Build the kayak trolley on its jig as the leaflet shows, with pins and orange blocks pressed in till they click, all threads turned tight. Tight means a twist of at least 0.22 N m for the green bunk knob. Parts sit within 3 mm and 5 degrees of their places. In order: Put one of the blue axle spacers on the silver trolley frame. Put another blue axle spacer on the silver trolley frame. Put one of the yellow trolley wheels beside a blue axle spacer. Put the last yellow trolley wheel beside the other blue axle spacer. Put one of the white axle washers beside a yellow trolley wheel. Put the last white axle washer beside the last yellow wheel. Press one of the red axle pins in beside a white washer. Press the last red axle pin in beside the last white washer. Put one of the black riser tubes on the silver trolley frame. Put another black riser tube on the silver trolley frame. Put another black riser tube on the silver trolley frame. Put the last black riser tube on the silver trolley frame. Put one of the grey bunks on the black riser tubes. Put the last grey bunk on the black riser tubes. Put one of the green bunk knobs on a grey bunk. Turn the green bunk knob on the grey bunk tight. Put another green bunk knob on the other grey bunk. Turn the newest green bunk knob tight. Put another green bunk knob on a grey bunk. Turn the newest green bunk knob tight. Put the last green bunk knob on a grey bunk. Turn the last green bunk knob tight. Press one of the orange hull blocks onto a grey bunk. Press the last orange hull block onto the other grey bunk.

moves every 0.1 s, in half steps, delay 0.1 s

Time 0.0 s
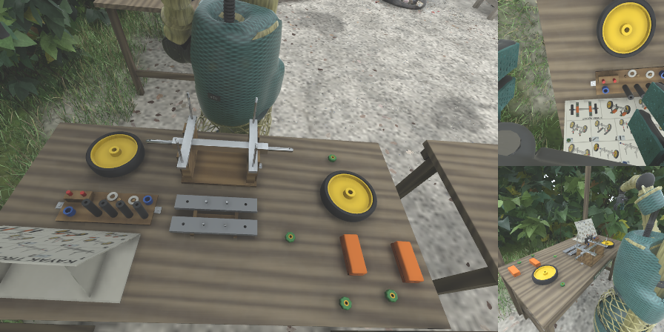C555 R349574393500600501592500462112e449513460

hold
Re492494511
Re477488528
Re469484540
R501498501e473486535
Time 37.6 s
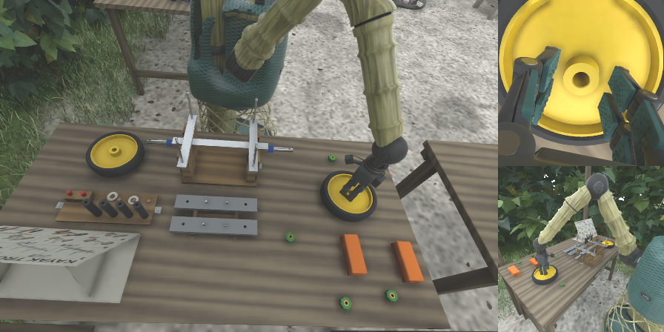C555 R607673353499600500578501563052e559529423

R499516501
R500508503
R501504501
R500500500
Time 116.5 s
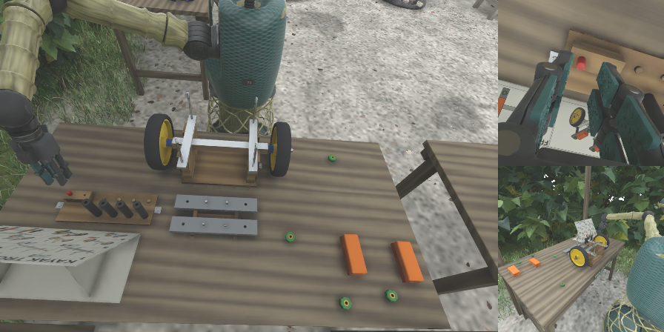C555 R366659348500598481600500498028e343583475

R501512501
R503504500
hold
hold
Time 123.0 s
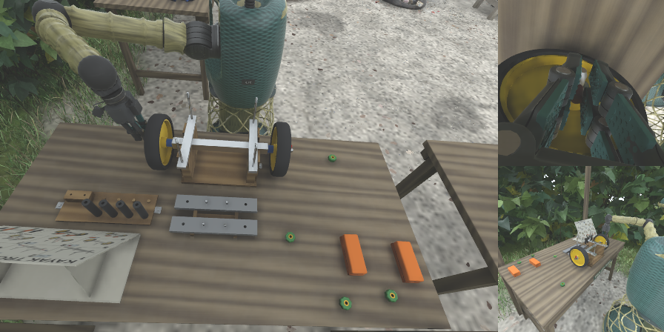C555 R422650388520598499502501600011e334605481

R500514500
R500518500
R500520500
R500522500
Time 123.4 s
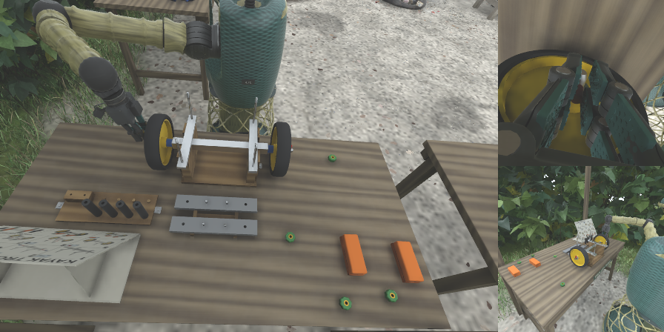C555 R422651388520598499502501600011e334605481

R500518500
R500514500
hold
R500510500
R500508500
R500504500
R500498500
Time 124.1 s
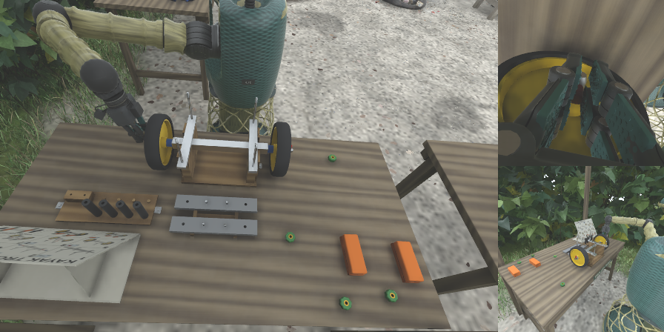C555 R422652388520598499502501600011e334605481

R500496500
R500494500
hold
hold
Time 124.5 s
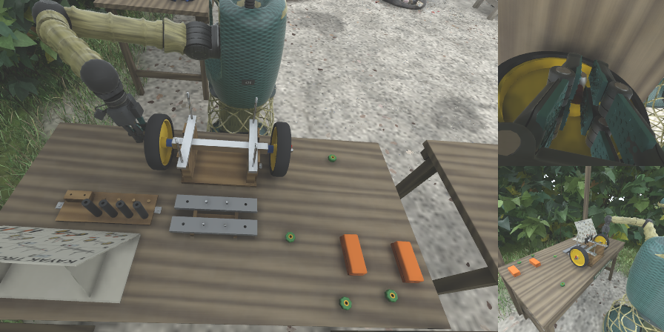C555 R422652388519598499502500600011e334605481

R501498501
hold
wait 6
R501498501500500500516
hold
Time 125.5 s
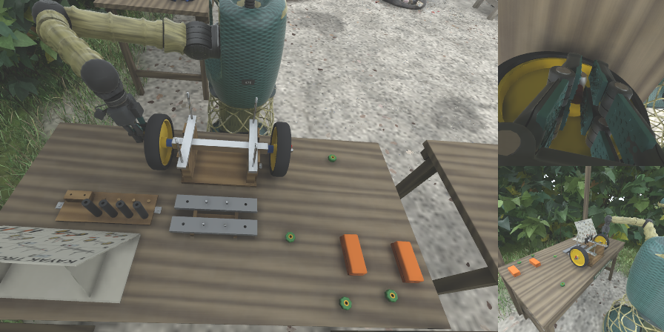C555 R422652388519598499502501600012e334605481

hold
hold
hold
hold
R497494500
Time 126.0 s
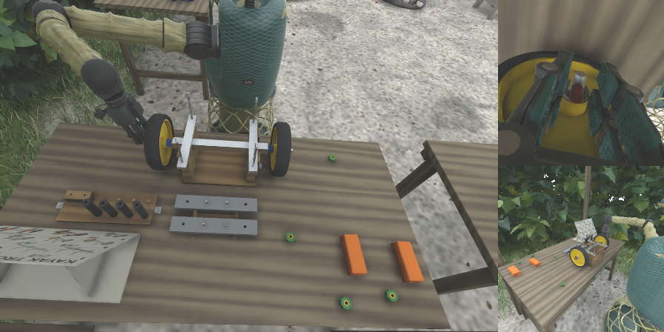C555 R422652388519598499502501600028e334605481

R492484500
R484476499
R480470497
R479468487
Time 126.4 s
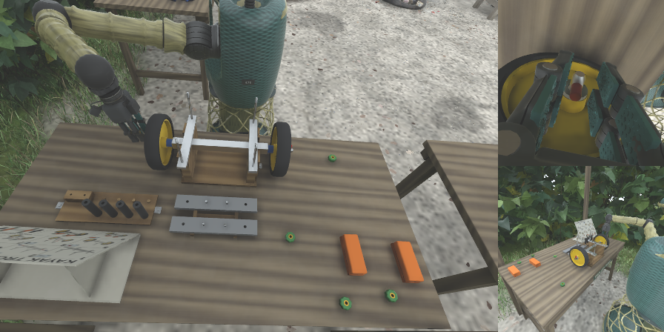C555 R418647388520598499502501600028e333605482

R482468473501500501511
R490474451
R497482429500500503500
R503488407500500506500
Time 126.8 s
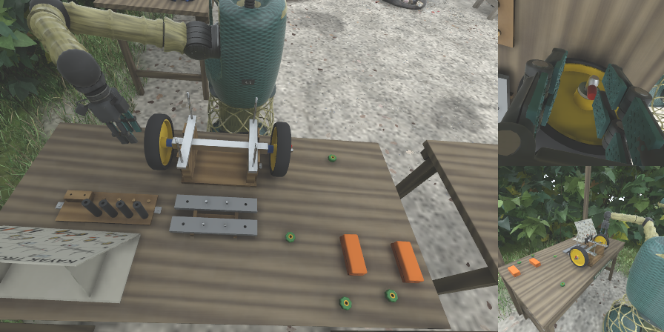C555 R415642378519598500502500600039e337597477

R510492391499500507500e556432421
R517496387499500507500e562440415
R520498392497500508500e566448416
R523496404497500508500e565456424
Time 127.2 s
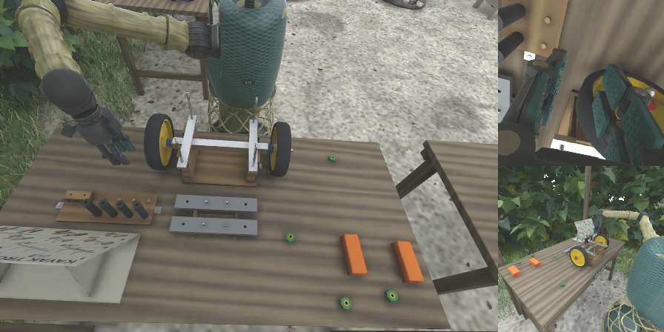C555 R418641351513599500501500600039e350583459

R525496415499500510500e564464431
R527494428497502511500e559470438
R528496441497500511500
R528498452499500510500
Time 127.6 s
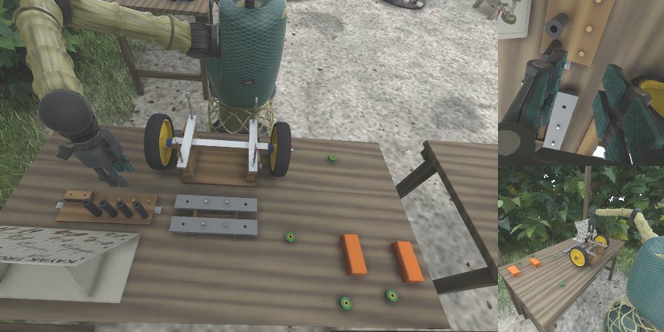C555 R422640338506600500502500600039e363576444

R525502460499500510500
R523508469497500508500
R517516477499500507500
R511522483
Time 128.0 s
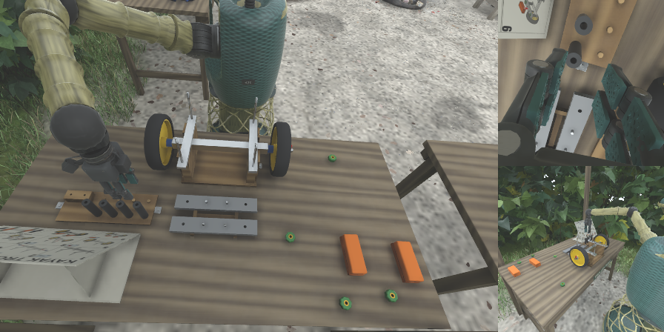C555 R427643330500600500502500600039e372574437

R508528489500500503500
R504530496
R503530500
R501522501
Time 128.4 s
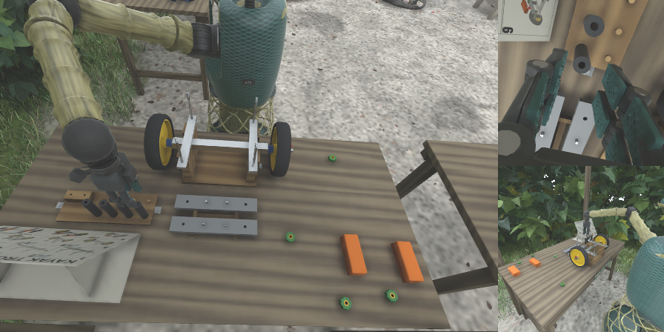C555 R428649329499600500502500600039e373575434

R500512500e494512497
R500504500
hold
hold
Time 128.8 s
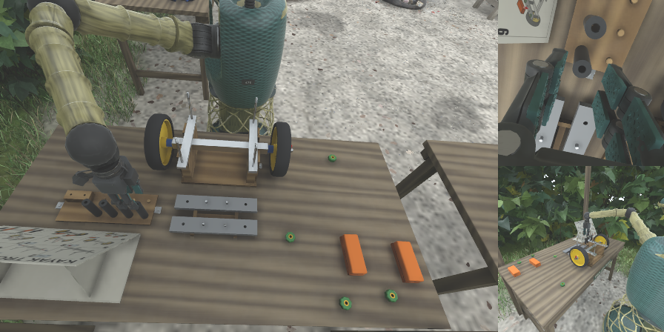C555 R428650329499600500502500600039e373576434

hold
R501504501
R501510501
R501520501
R503530503499502499500
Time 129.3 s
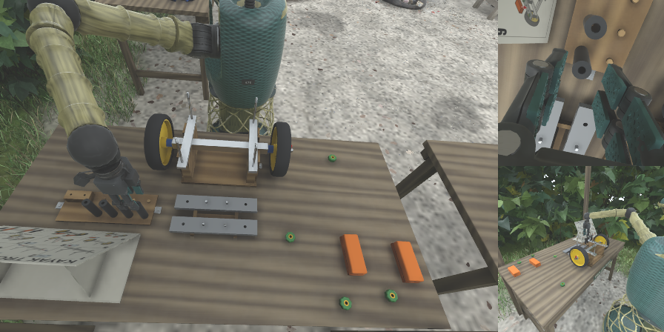C555 R428653329499600500501500600039e372577434

R503538503
R503538503
R504534501
R503530500
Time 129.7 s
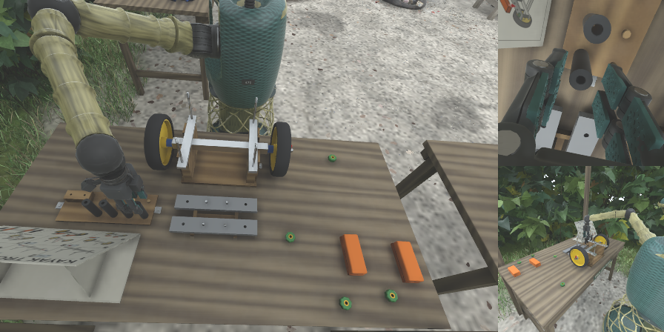C555 R428662329499600500502500600039e372579433

R501524501
R500518500e494514497
R500512500
R500506500
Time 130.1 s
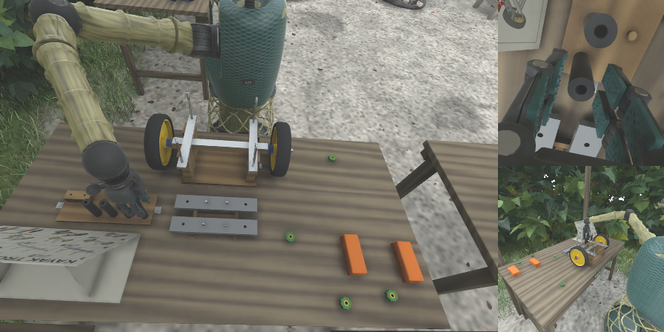C555 R428666329499600500502500600039e371581432

R501502501
R501500501500500500471
hold
hold
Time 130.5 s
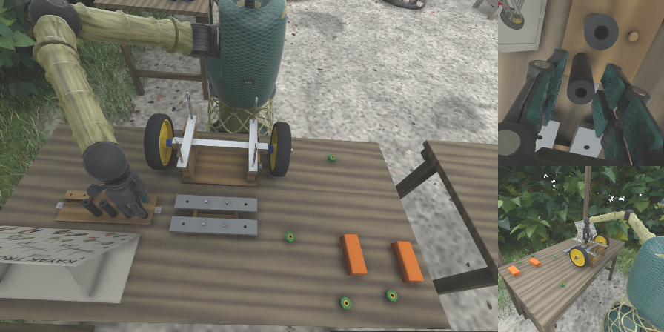C555 R428666329499600500502500600019e371582432

hold
hold
hold
R501490501
R501478501
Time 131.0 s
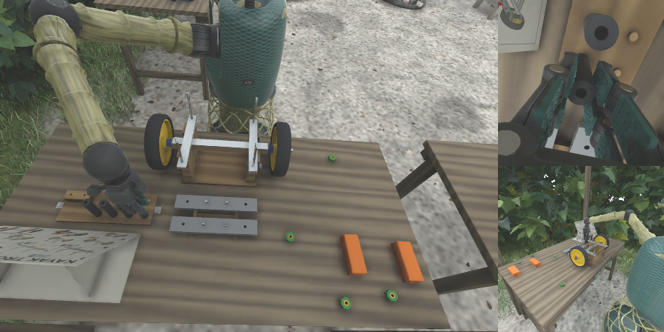C555 R428666329499600500502500600019e371581432

R501462501
R503448500
R501436501
R503430503e503480511
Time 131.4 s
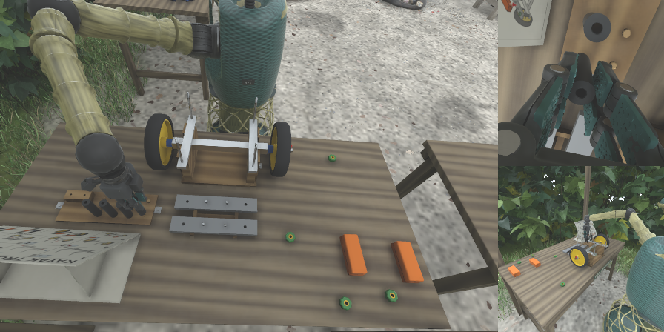C555 R428653329500600499502501600019e372577434

R510428507e504480510
R520430511e508474508
R534426520e514466511
R550424530e517462511
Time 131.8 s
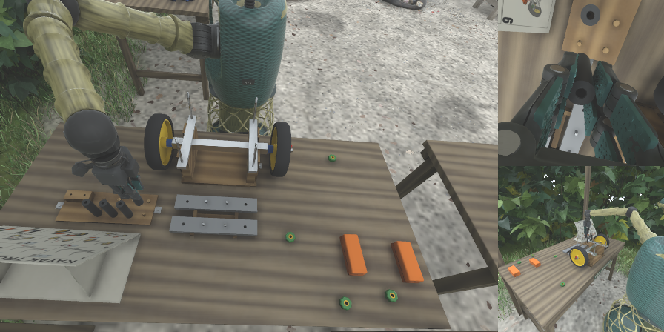C555 R432640332500600500502500600019e374571436

R564422541e520460514
R575426549e524458513
R582430556e525456514
R584434564501498501500e524456516
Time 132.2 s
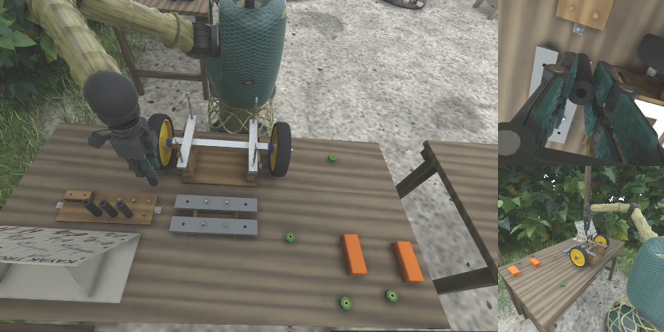C555 R448623342499600499502501600019e378562440

R586442572e523460517
R586450578e521462518
R586458583e521462521
R586462589e521460521
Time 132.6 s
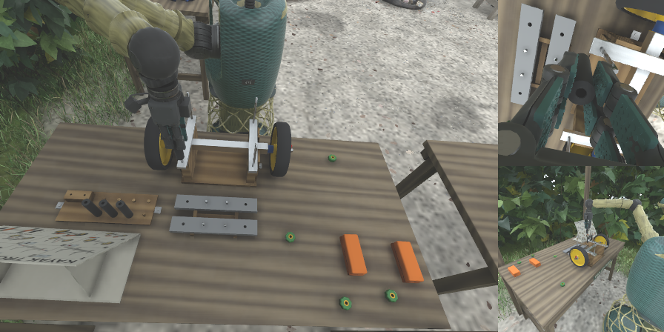C555 R467612358498600499502501600019e383553444

R588466593e523460523
R586468595e527460521
R586468595e530462521
R586468595e534460520
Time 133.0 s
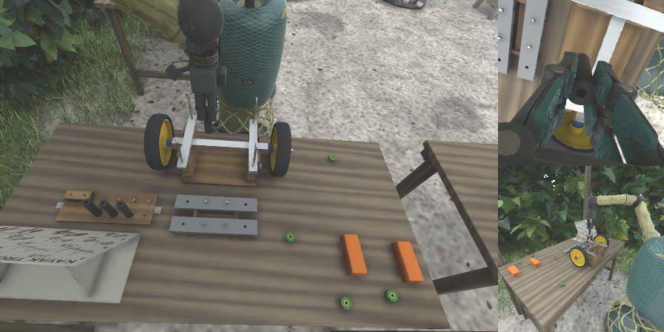C555 R486605378498600499502501600019e389544449

R589468595e540458520
R588468593e544458521
R582472588e542462520
R575476581e541466518
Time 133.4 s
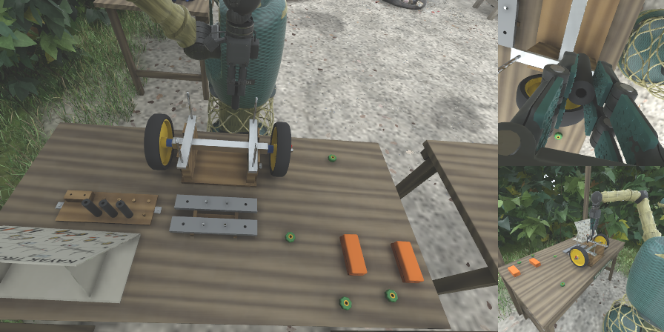C555 R505598398498600499501501600019e399535453

R562484568e537472514
R550492555
R535502538
R524508524
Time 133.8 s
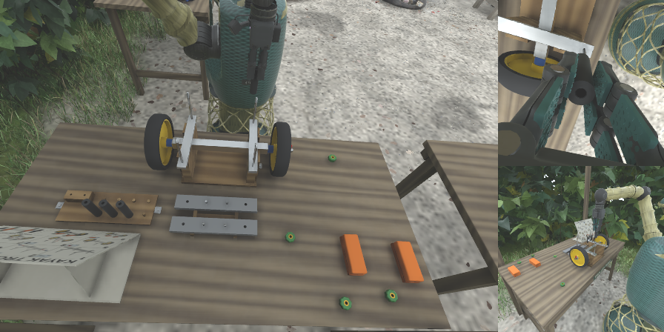C555 R516596410498600499502501600019e406529456

R513514510
R503516503
R500512500
R500508500
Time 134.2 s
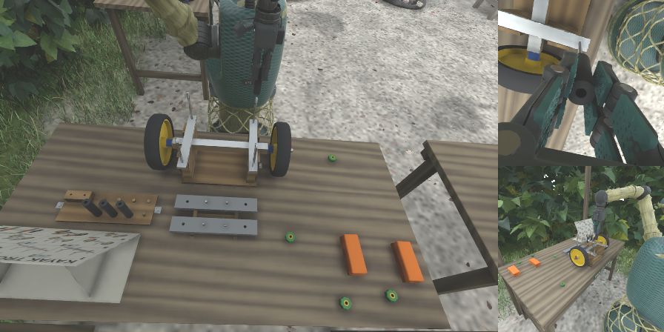C555 R517599411499600500502500600019e407529456

hold
hold
hold
R500502500
R501504499
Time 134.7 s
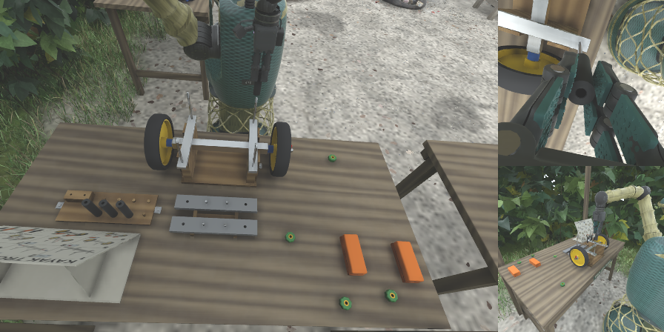C555 R517600411499600500502500600019e407529456

R501510499
R503514500499502499500
R503516500
R500516500
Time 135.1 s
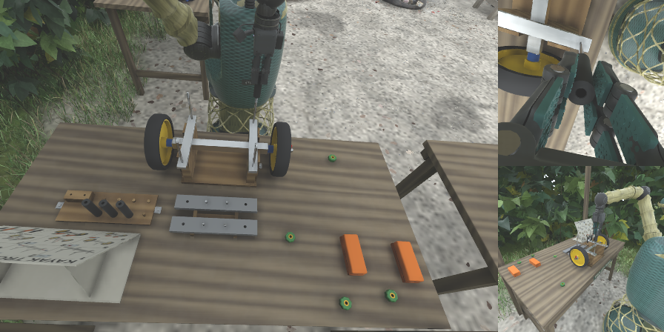C555 R518603411499600499502501600019e407530455

R500520500
R500526500e497508486
R501536501
R501546499
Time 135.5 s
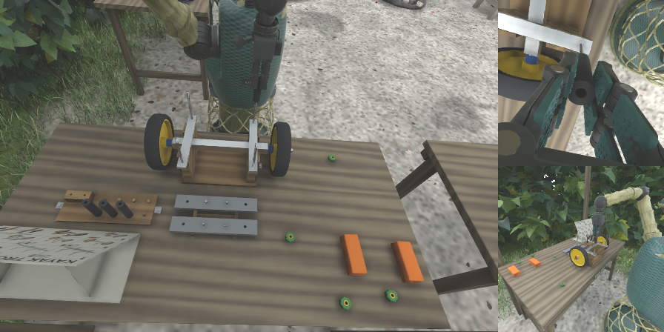C555 R518609411500600499502501600019e407531453

R501550499
R500552500
R501554499
R501554499e504514479
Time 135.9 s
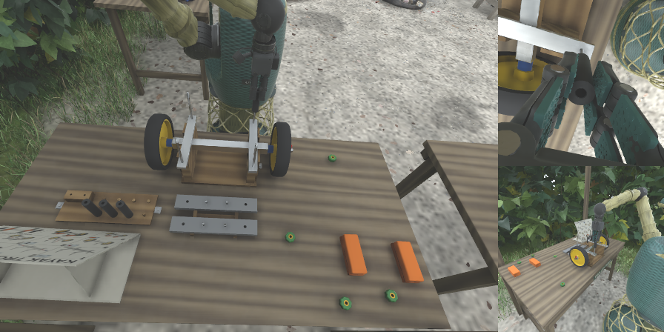C555 R518622411500600499502501600019e408532450

R501550499
R501546499
R503538500
R503528500
